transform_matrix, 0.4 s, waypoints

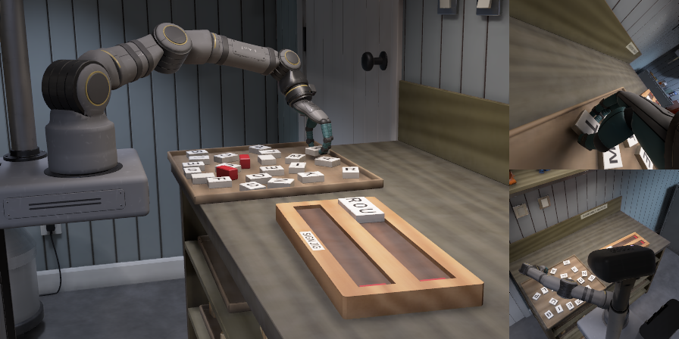R 597 177 31, -1 0 -100, 40 -92 0, 29, tips 13 18 104, 18 59 106, 3 60 105. Base. Camera 79 -1402 369, 22 95 -23, 97 -23 -3
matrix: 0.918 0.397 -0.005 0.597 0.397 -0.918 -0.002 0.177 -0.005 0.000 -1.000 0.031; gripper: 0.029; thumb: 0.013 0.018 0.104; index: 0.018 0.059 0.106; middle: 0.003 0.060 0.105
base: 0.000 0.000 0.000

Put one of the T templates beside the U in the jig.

matrix: 0.842 0.539 -0.004 0.592 0.539 -0.842 -0.005 0.156 -0.006 0.002 -1.000 0.070; gripper: 0.014; thumb: 0.014 0.031 0.101; index: 0.017 0.049 0.103; middle: 0.004 0.055 0.104
